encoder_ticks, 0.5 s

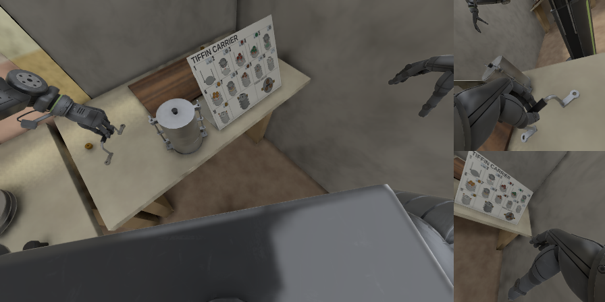R joints -65 63 93 126 90 -81 9, 323 -466 336, 0 0 -100, 100 0 0, 81, tips 13 -11 103, 18 89 104, 3 90 105, -11 90 102, -24 88 86. L joints 93 57 -118 71 139 -74 -108, 494 341 135, 0 0 -100, 26 97 0, 9, tips 13 -27 104, 20 -49 105, 5 -48 106, -8 -30 52, -17 -33 44. Torso joints 764. Base. Camera 115 -11 615, 45 -8 -89, -17 -98 0
1311,2763,3106,3486,3071,1128,2155,81,13,-11,103,18,89,104,3,90,105,-11,90,102,-24,88,86,3107,2700,710,2851,3631,1204,825,9,13,-27,104,20,-49,105,5,-48,106,-8,-30,52,-17,-33,44,764,0,0,2048

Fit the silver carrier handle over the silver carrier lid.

1311,2762,3106,3487,3071,1128,2155,81,13,-11,103,18,89,104,3,90,105,-11,90,102,-24,88,86,3204,2770,722,3001,3590,1284,1074,0,15,-43,99,18,-42,102,5,-39,101,-8,-30,52,-17,-33,44,765,0,0,2048
